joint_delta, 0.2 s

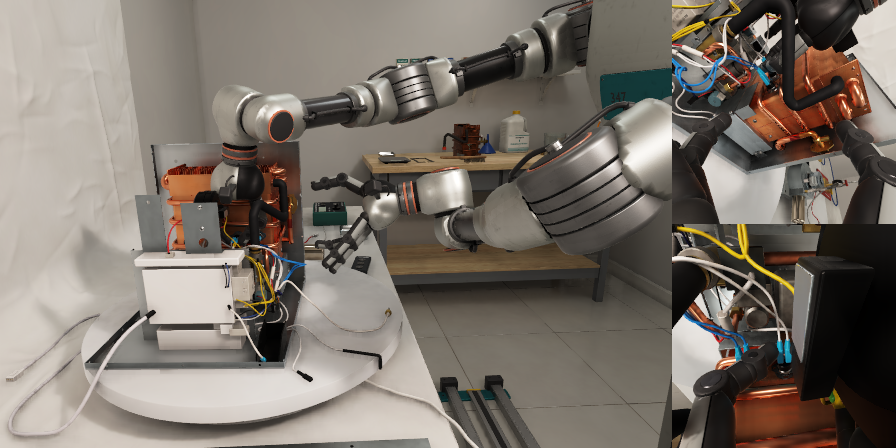R joints 72 9 -79 50 58 -86 44, 774 -193 243, 15 -18 -97, 99 -4 16, 9, tips 0 -14 144, 23 78 145, 0 12 146, -23 84 143. L joints 56 -4 -107 77 -25 -73 -108, 612 -193 280, 94 -28 -20, -1 -59 81, 100, tips 0 60 145, 23 -103 129, 0 -58 147, -23 -102 130. Torso joints 841. Base. Camera 662 613 475, -9 -96 -26, -99 10 -3

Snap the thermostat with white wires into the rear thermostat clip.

R500501499500499498498491t500526486m500461474r500505496 L500500500500500500500499t500500500i500500500m500500500r500498499 B500500500
